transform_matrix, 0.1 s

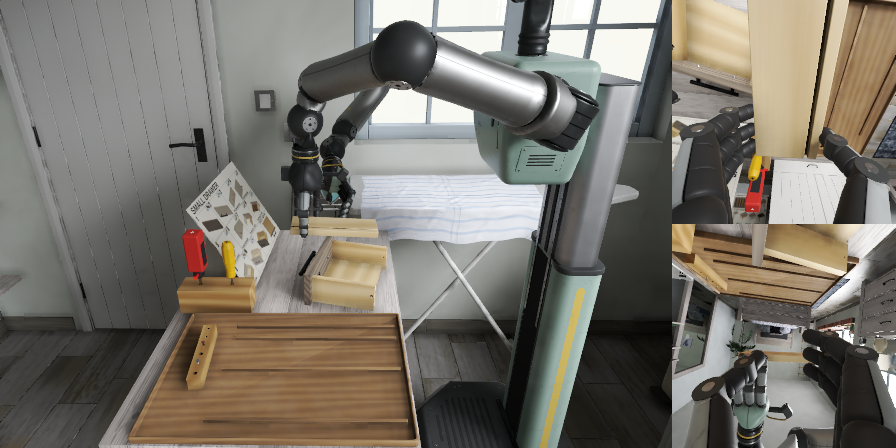R 516 -8 251, -2 91 -42, -98 -11 -19, 43, tips 0 -31 145, 23 29 146, 0 30 147, -23 30 146. L 568 144 283, 4 0 -100, -2 100 0, 68, tips 0 48 144, 23 -39 146, 0 -38 146, -23 -38 146. Base. Camera 453 1106 725, 4 -91 -42, -100 -4 -2
right matrix: 0.214 -0.977 -0.019 0.516 -0.411 -0.108 0.905 -0.008 -0.886 -0.186 -0.425 0.251; gripper: 0.043; thumb: 0.000 -0.031 0.145; index: 0.023 0.029 0.146; middle: 0.000 0.030 0.147; ring: -0.023 0.030 0.146
left matrix: -0.999 -0.020 0.042 0.568 -0.020 1.000 0.003 0.144 -0.042 0.003 -0.999 0.283; gripper: 0.068; thumb: 0.000 0.048 0.144; index: 0.023 -0.039 0.146; middle: 0.000 -0.038 0.146; ring: -0.023 -0.038 0.146
base: 0.000 0.000 0.000

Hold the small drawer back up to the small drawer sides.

right matrix: 0.352 -0.936 -0.018 0.513 -0.346 -0.148 0.926 -0.007 -0.869 -0.320 -0.376 0.253; gripper: 0.044; index: 0.023 0.030 0.146
left matrix: -0.999 -0.020 0.039 0.568 -0.020 1.000 0.003 0.144 -0.039 0.002 -0.999 0.283; gripper: 0.054; thumb: 0.000 0.007 0.135; index: 0.023 -0.017 0.142; middle: 0.000 -0.016 0.142; ring: -0.023 -0.015 0.142
